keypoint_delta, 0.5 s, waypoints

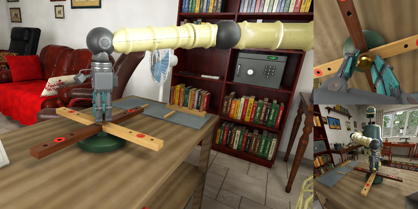R -167 243 632, 0 100 0, -42 0 91, 44. Base. Camera 1124, 2 30 95, 100 -7 0

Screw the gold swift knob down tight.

R500500499536499550463499452 B500500500
